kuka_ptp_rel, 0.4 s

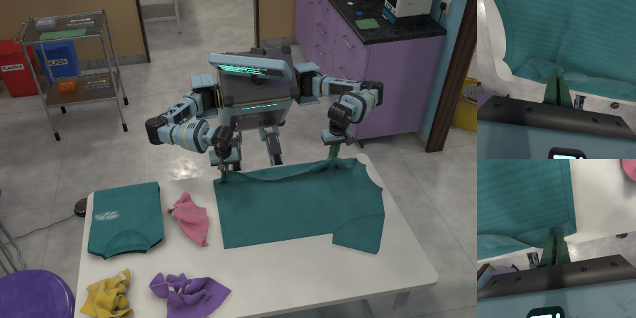R joints 134 44 -84 103 105 -104 62, 495 -216 879, -14 0 -99, -1 -100 0, 5. L joints 143 42 -88 93 105 -105 53, 539 236 934, -6 1 -100, 0 -100 -1, 4. Torso joints 256. Base. Camera 1916 -334 2172, -75 9 -65, 16 99 -5

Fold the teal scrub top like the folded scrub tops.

R: PTP_REL {A1 -0.17, A2 2.61, A3 1.08, A4 6.91, A5 1.49, A6 0.39, A7 4.50}
R: GRIP(7.0)
L: PTP_REL {A1 0.21, A2 3.34, A3 1.27, A4 7.55, A5 1.64, A6 -0.14, A7 4.59}
L: GRIP(0.2)
SET_base({forward 29.6, left -0.5, turn_left -0.05})
